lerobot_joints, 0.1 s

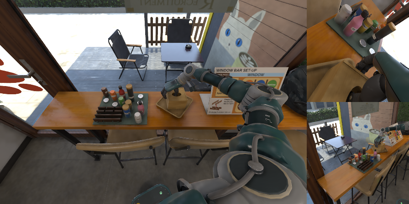R joints 56 66 -68 75 113 -59 -76, 552 -355 1019, 9 -4 -100, 37 93 -1, 41, tips 15 18 124, 24 74 125, 6 75 125, -10 40 66, -21 39 59. Torso joints 866. Base. Head -25 50. Camera 123 -38 1583, 58 -27 -77, -42 -91 0
{"j1.pos": 56.5, "j2.pos": 65.8, "j3.pos": -67.8, "j4.pos": 75.1, "j5.pos": 113.4, "j6.pos": -58.6, "j7.pos": -75.5, "grip.pos": 43, "thumb_x.pos": 15.2, "thumb_y.pos": 18.1, "thumb_z.pos": 124.4, "index_x.pos": 23.8, "index_y.pos": 73.7, "index_z.pos": 125.3, "middle_x.pos": 6.0, "middle_y.pos": 75.1, "middle_z.pos": 125.3, "ring_x.pos": -10.1, "ring_y.pos": 40.3, "ring_z.pos": 66.3, "little_x.pos": -21.0, "little_y.pos": 39.4, "little_z.pos": 59.4, "t1.pos": 866.2, "forward.pos": 0.0, "left.pos": 0.0, "turn_left.pos": 0.0, "pan.pos": -24.8, "tilt.pos": 49.9}

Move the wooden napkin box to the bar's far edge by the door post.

{"j1.pos": 56.5, "j2.pos": 65.9, "j3.pos": -67.8, "j4.pos": 75.4, "j5.pos": 113.4, "j6.pos": -58.6, "j7.pos": -75.4, "grip.pos": 41, "thumb_x.pos": 15.3, "thumb_y.pos": 18.6, "thumb_z.pos": 124.2, "index_x.pos": 23.7, "index_y.pos": 74.0, "index_z.pos": 125.2, "middle_x.pos": 6.0, "middle_y.pos": 74.4, "middle_z.pos": 125.4, "ring_x.pos": -10.1, "ring_y.pos": 40.3, "ring_z.pos": 64.7, "little_x.pos": -21.1, "little_y.pos": 38.9, "little_z.pos": 59.7, "t1.pos": 866.2, "forward.pos": 0.0, "left.pos": 0.0, "turn_left.pos": 0.0, "pan.pos": -24.8, "tilt.pos": 49.9}
